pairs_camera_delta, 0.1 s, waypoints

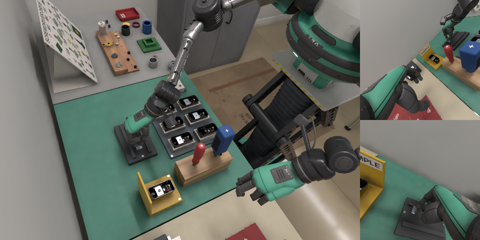R -145 81 839, -7 70 71, -95 18 -27, 0, tips 14 37 125, 16 56 125, 6 44 64, -10 41 57, -21 41 52. L 192 176 629, -12 57 82, 97 -10 20, 54, tips 15 -12 124, 23 -81 125, 6 -81 126, -10 -40 66, -21 -40 59. Base. Camera 1584, 11 -59 -80

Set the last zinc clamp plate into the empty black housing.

R: position x=+87 y=-24 z=+20 rotation rx=-0.2 ry=+0.6 rz=+0.4 thumb thumb_x=+2 thumb_y=+12 thumb_z=-4 index index_x=+2 index_y=-11 index_z=-4 middle middle_x=+0 middle_y=+1 middle_z=-1 ring ring_x=+0 ring_y=+0 ring_z=+0 little little_x=+0 little_y=+1 little_z=-2 | L: position x=+0 y=-1 z=+0 grip=+1 thumb thumb_x=+0 thumb_y=+1 thumb_z=+0 index index_x=+0 index_y=+0 index_z=+0 little little_x=+0 little_y=+0 little_z=+0 | base forward=+0 left=+0 turn_left=+0.0
